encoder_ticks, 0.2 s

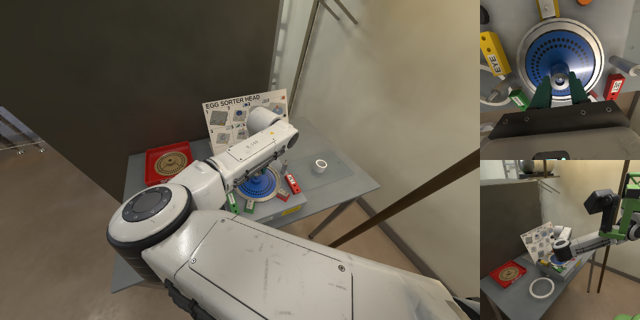R joints -40 75 104 115 109 84 -66, 793 -97 954, 0 -1 -100, -20 -98 1, 35. Torso joints 525. Base. Camera 509 154 1444, 57 -35 -75, -52 -85 0
1591,2907,3229,3360,3290,3001,1293,35,525,0,0,2048

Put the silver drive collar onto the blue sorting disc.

1593,2895,3243,3350,3305,2990,1296,0,525,0,0,2048
